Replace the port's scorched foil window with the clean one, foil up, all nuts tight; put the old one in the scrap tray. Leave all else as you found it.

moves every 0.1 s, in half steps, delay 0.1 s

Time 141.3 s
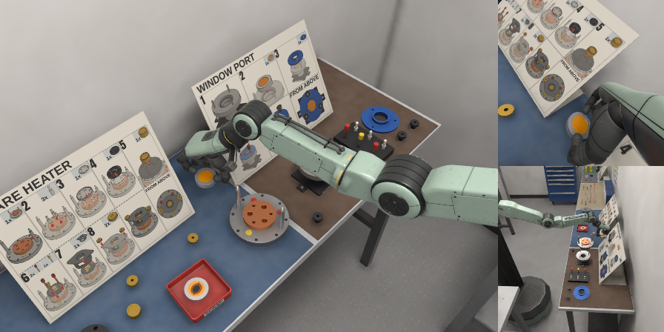C549 R476731446500600500408500540029t522523632i522589632m508554577r487551569e577673391

R502460499e500458500
R500466500r500500499e500456500
R500480500e500468500
hold
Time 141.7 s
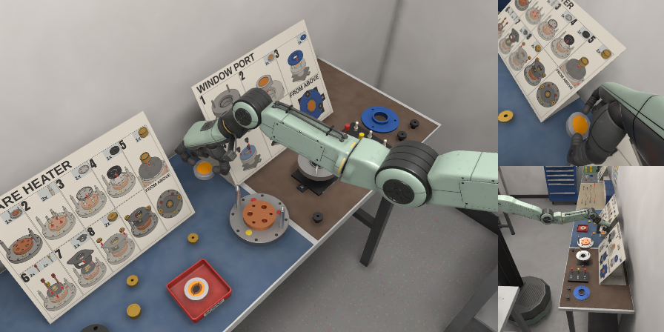C549 R476723446500600500408500540029t522523632i522589633m508554576r487552568e577664391

hold
hold
hold
hold
R512490503500498500500
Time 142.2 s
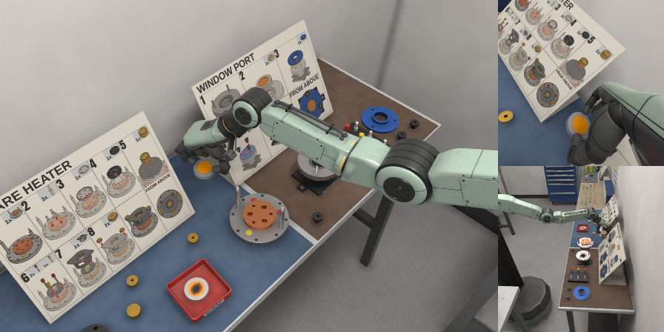C549 R476723446500600500408500540029t522523632i522589633m508554576r487552567e577662391

R527484506
R549488511500496500500
R567492514
R582496516499496498500
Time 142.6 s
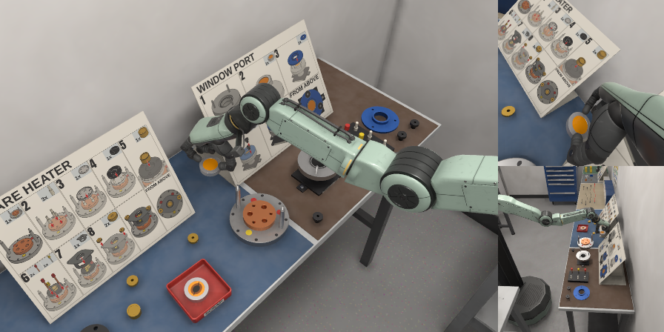C549 R482721447500600500407499538029t522523632i522589633m508554576r487552567e582669391

R592498521499496498500
R597500523499496498500
R598502520497496499500
R598502520497494499500
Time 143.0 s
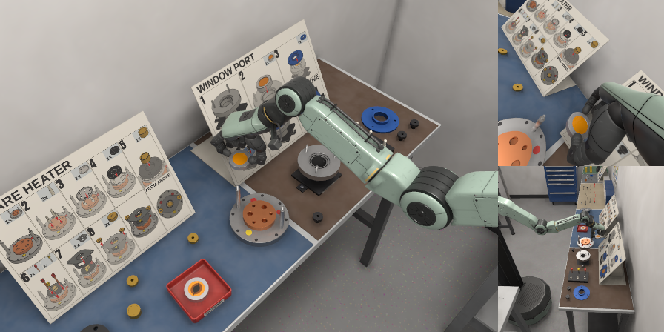C549 R501720451499600501407499535029t522523632i522589633m508554576r487552567e595683390

R599500522
R599500522499496498500
R597500523499496498500
R597502523499496498500
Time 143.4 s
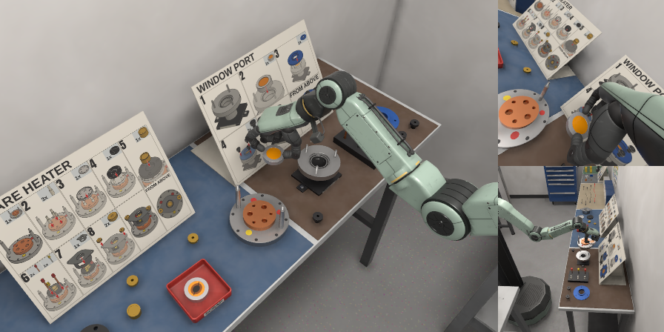C549 R522720455499600501405499532029t522523632i522589633m508554576r487552567e608692390

R597502521499494498500
R591512519
R580524517497496497500
R553532512497496497500
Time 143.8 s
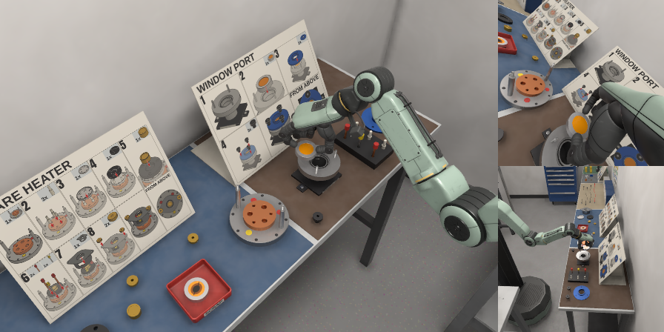C549 R543721460499600501404499529029t522523632i522589633m508554576r487552567e619697389

R522530506
R503522503
R500510500
R500502500502498499500
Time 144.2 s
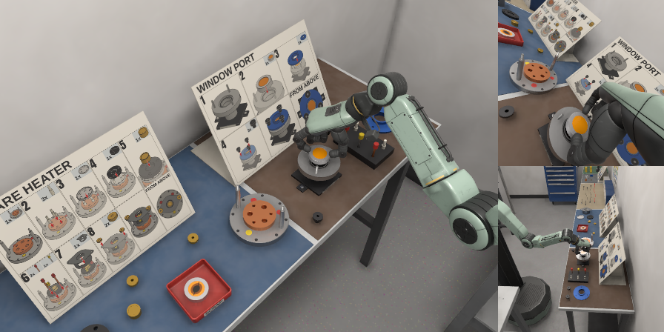C549 R550727461500600500404500527029t522523632i522589633m508554576r487552567e623699389

hold
R500500500500500500500
hold
hold
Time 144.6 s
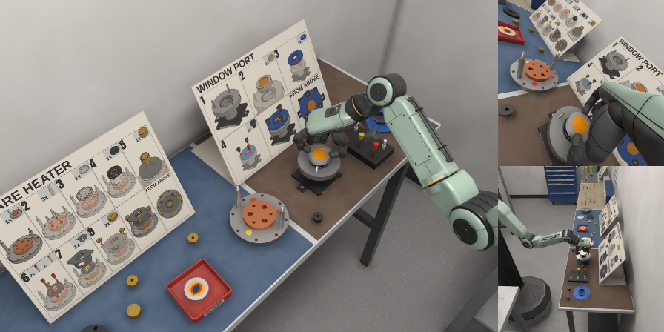C549 R550728461500600500404500527029t522523632i522589633m508554576r487552567e623699389

R499510503
R495518504
R497520503
R498518501
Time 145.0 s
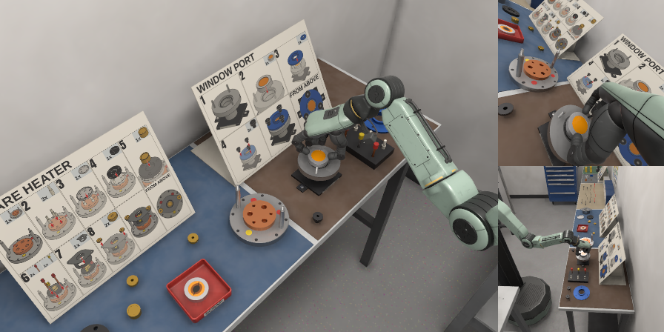C549 R550731462500600500404500527029t522523632i522589633m508554576r487552567e623699389

R500516500
R500516500
hold
R500512500
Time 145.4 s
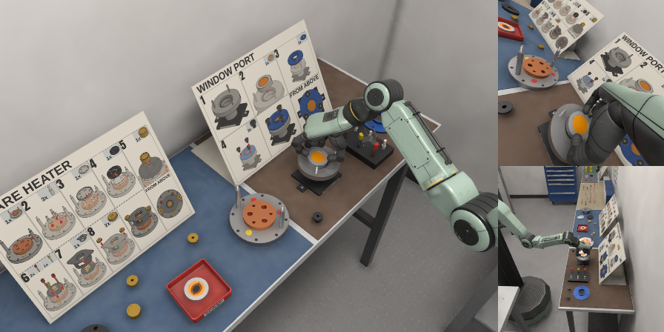C549 R550732462500600500404500527030t522522631i522588632m508554576r487552567e623699388

hold
Rt499506498i500497500
Rt499505499i500498500
Rt500502500i500499500
R500506500t500500501i500500501
R500504500t500499502i500500502
R500502500i500501503
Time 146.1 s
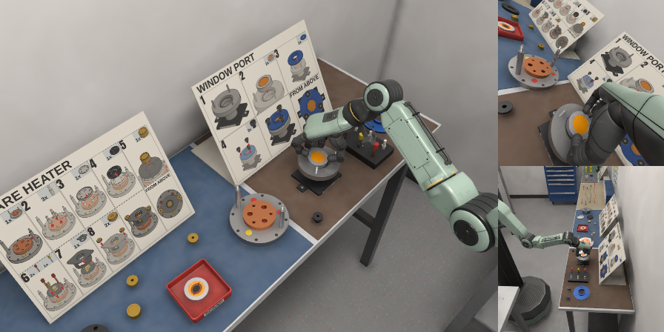C549 R550733462500600500404500527030t522522631i522589632m508554576r487552567e623699388

R502500499t498499503i499501503
R502496499t497497507i499503506
R500492500t497497507i499503506
R500488500t499498504
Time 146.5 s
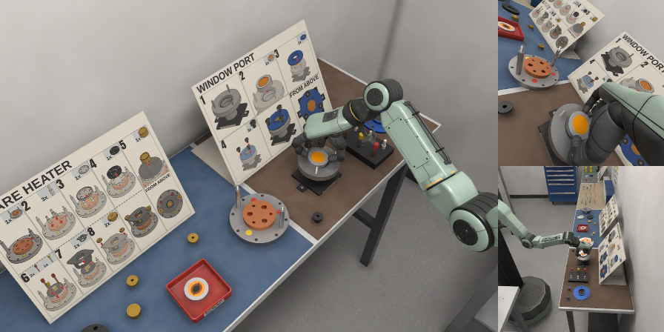C549 R550732462500600500404500527034t520520635i521592637m508554576r487552567e623699388

R500480500t500499501m500499505r500498505
R500472500i500501500m500498509r500497508
R500468500t501499499m500498509r500498509
R500472500i499502499m500500507r500499507
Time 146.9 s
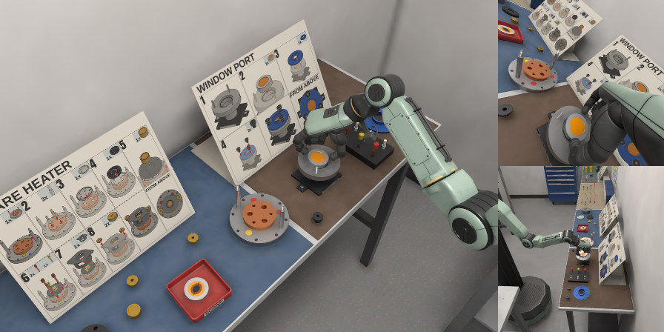C549 R550728462500600500404500527036t519517639i520594641m508553581r487550572e623699389

R500482500m500500505
Rr500500502
R500498500m500500502r500500501
Rr500500501
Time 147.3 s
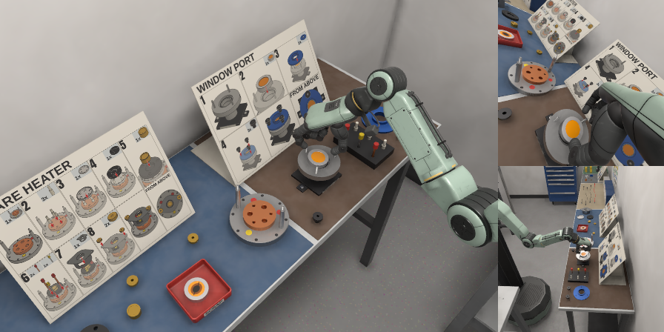C549 R550724462500600500404500527038t520517638i520596640m508552589r487549579e622698390

R500500500
hold
hold
R501510497
R501520497
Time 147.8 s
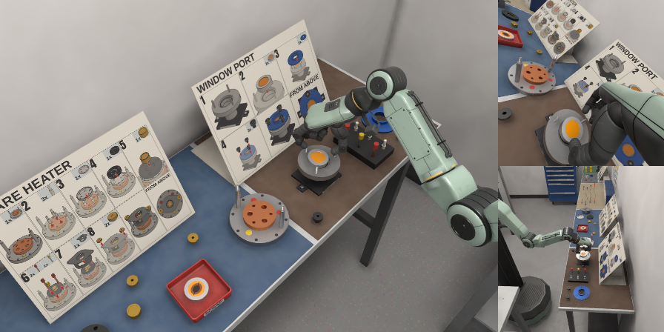C549 R550724462500600500404500527038t520517638i520596640m508552589r487549580e622698390

R501528497
R501528497
R501524497
R500516500t500502497i500498497
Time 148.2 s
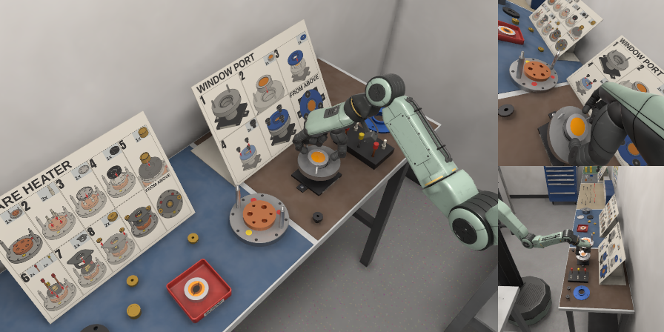C549 R550729461500600500404500527038t520517638i520596640m508552589r487549580e623699388

R500510500t502505492i502495492
R500506500t502505492i502495492
R500504500t501504494i501496494
R500504500t500500501i500499500
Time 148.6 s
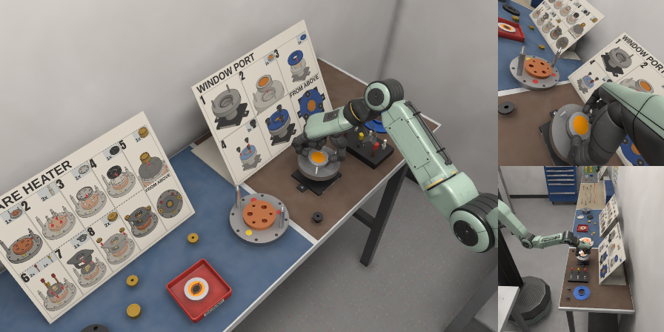C549 R550732461500600500404500527031t522521631i521591633m508552589r487549580e623699388

R500504500t499502501i500497500m500500498r500500498
R500504500t500505500i501495499m500500496r500500496
R500504500t500504499i500497499
Rt500503500m500500496r500500496
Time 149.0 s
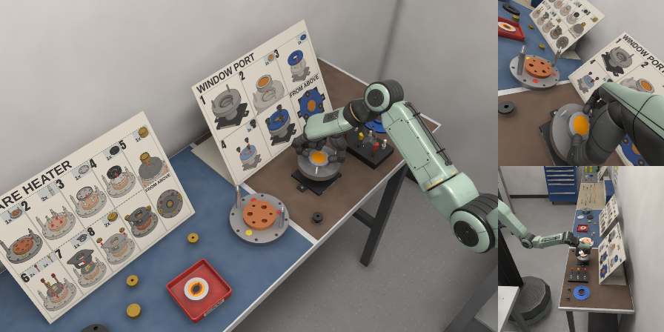C549 R550733461500600500404500527029t521522631i522589632m508552587r487549578e623700388

Ri500498500m500500496r500500497
Rr500501497
Rm500500497
hold
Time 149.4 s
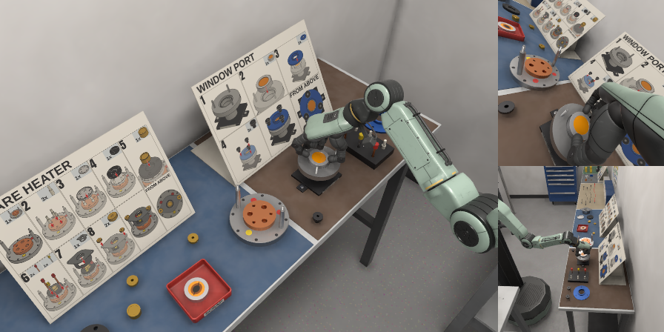C549 R550733461500600500404500527029t521522631i522589632m508552582r487549573e623700388

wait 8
R502504499
R504504498
hold
R502506499
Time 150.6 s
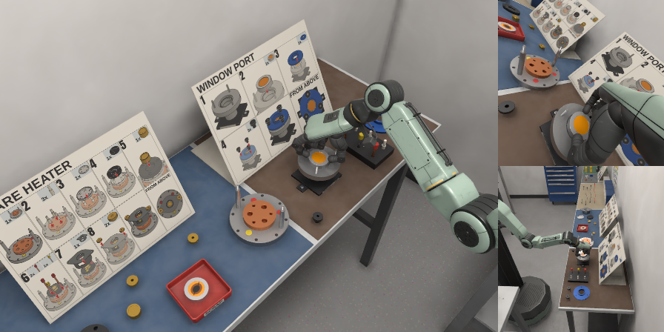C549 R550733461500600500404500527029t521523631i522589632m508552581r487550572e624700387

hold
R500508500
hold
R500508500
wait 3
Rt500501500i500499500
R500504500t500499500i500499500
R500502500t500499501i500501501
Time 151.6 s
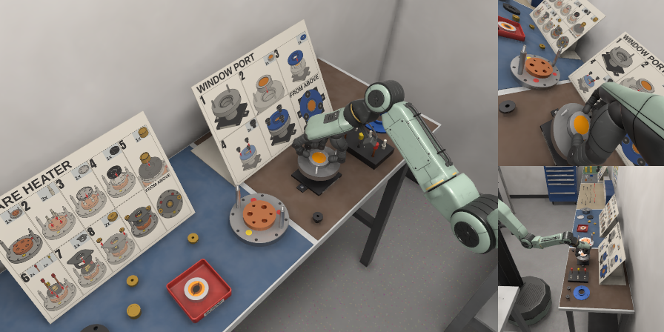C549 R550733461500600500404500527029t521523631i522590632m508552581r487550572e624700387

R500500500t499499502i500501502
R502496499t498499503i499502503
R502494499t497499504i499501504
R500492500t498497506i498503506
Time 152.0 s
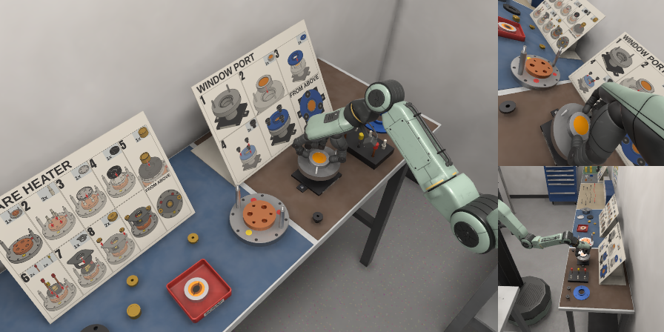C549 R550732461500600500404500527031t520521633i521591634m508552581r487550572e624700387

R500490500t499497505i499503505m500500504r500499503
R500480500t500497503m500500506r500499505
R500472500m500500507r500499506
R500470500t502499500i500501500
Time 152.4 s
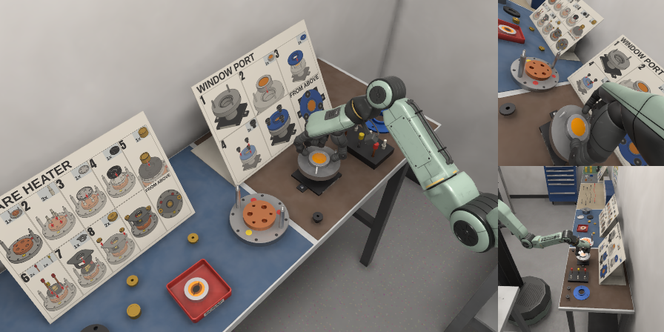C549 R550730461500600500404500527036t518518639i520595640m508552584r487549575e623700388

R500474500m500500503r500500502
R500484500r500500501
R499492503
hold
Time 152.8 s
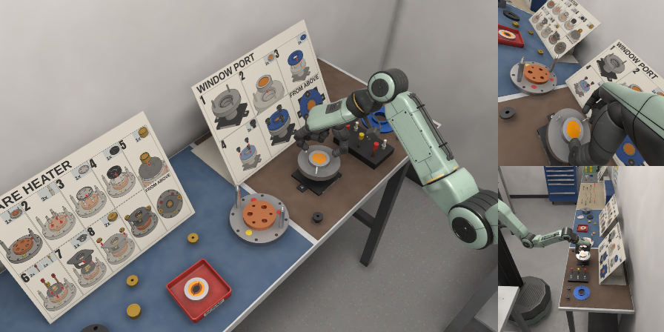C549 R550724461500600500404500527038t520517639i520596640m508552589r487548579e623699389

R500498500
hold
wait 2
R511494510500504500500t500502498i500499499
R523488523500508500500t500504500i501496500m500500499r500500499
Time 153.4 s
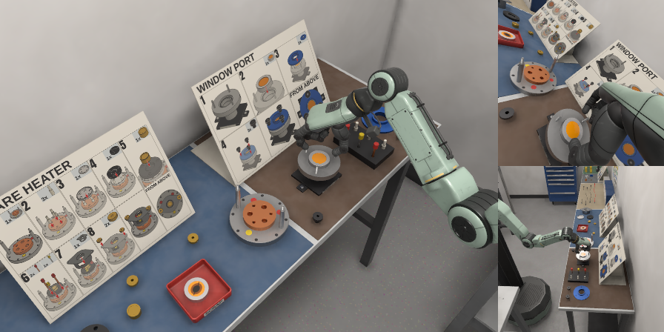C549 R550724461500600500404500527038t520517639i520596640m508552589r487548579e622698389

R544490544500510500500t500501498i500499498m500501500r500500501
R561496565500512500500t500501500i500499500
R572500575500514500500t500503499i500498499m500500499r500500499
R576500578500514500500t500499499i500501500m500500501r499500500
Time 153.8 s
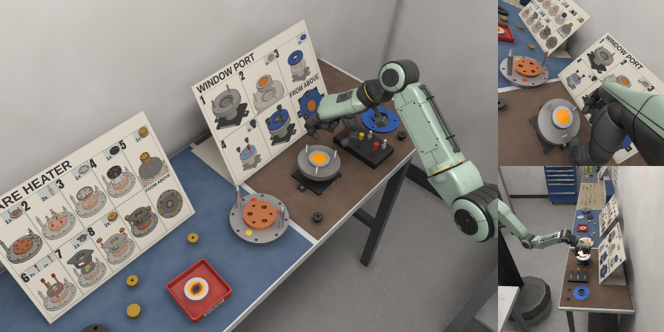C549 R559722470500600500406500534035t520519637i520594639m508553589r487548580e626697393

R576498578500514500500t500501499i500498499m500499500r500500499
R575500576500514500500t500503500i500496499m500500497r500500497
R575500576502514499500t500499498i500501498m500500501r500500501
R576500578502514499500t500499500i500501500m500500501r500500501
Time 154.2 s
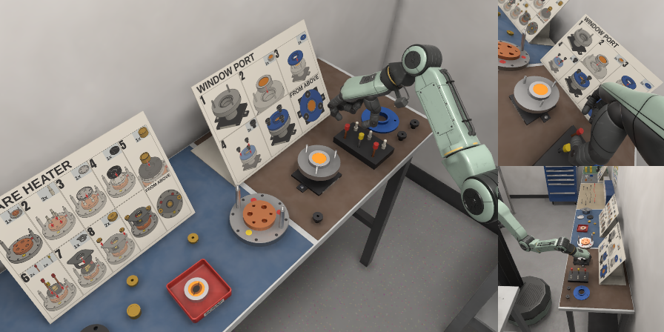C549 R576722487500600499410500544032t520521636i520591638m508552588r486548578e632693402

R576498578502514499500t500502499i500499500m500500499r500501500
R574500579502514499500t500499499i500501498m500500501r500500501
R572512575502514499500i500501498m500500501r500500501
R567528569502514499500
